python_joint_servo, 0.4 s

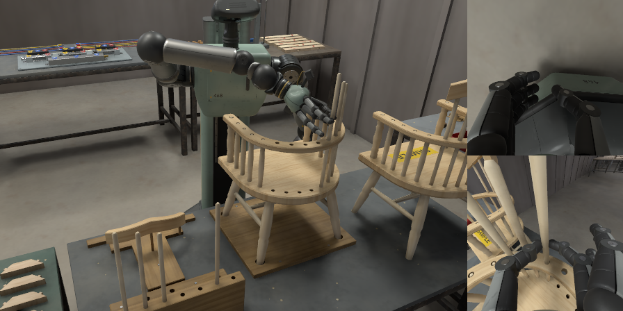R joints 121 13 -103 97 -23 -10 -144, 596 235 1091, 50 78 -38, 85 -53 2, 7, tips 0 -13 145, 23 78 145, 0 12 146, -23 78 145. L joints -10 29 -118 49 25 -24 -74, -140 295 212, 0 -2 -100, 100 1 0, 20, tips 0 20 145, 23 -18 146, 0 -18 146, -23 -18 146. Torso joints 555. Base. Camera 1656 -192 1566, -87 12 -48, 12 99 3
right.servo_j([2.111, 0.218, -1.797, 1.695, -0.396, -0.173, -2.517])
right.gripper.move(0.007)
right.move_thumb(0.000, -0.013, 0.145)
right.move_index(0.023, 0.078, 0.145)
right.move_middle(0.000, 0.012, 0.146)
right.move_ring(-0.023, 0.078, 0.145)
left.servo_j([-0.173, 0.503, -2.064, 0.849, 0.440, -0.420, -1.290])
left.gripper.move(0.020)
left.move_thumb(0.000, 0.020, 0.145)
left.move_index(0.023, -0.018, 0.146)
left.move_middle(0.000, -0.018, 0.146)
left.move_ring(-0.023, -0.018, 0.146)
torso.move(0.555)
base.move(0.000, 0.000, 0.000)

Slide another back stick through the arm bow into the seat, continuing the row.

right.servo_j([2.098, 0.218, -1.804, 1.704, -0.387, -0.189, -2.524])
right.gripper.move(0.000)
right.move_thumb(0.000, -0.003, 0.141)
right.move_middle(0.000, -0.002, 0.141)
left.move_index(0.023, -0.019, 0.147)
left.move_middle(0.000, -0.019, 0.147)
left.move_ring(-0.023, -0.019, 0.147)
